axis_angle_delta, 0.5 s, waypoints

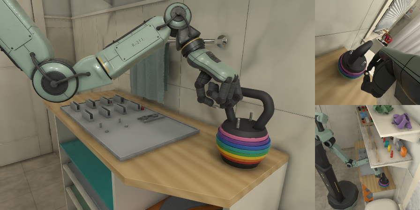R 255 -601 166, 6 -1 -100, -45 -89 -2, 7, tips 22 37 129, 24 73 131, 8 53 79, -13 51 70. Base. Camera -331 -515 345, 95 13 -29, 14 -99 1

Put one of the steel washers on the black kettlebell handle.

position: -2.8 -5.9 -1.8; rotation: -0.49 -0.13 -0.86 5.5; gripper: 0.0; thumb: 0.0 0.4 -0.2; index: 0.1 -0.3 -0.1; middle: 0.0 0.0 0.0; ring: 0.0 0.0 0.0
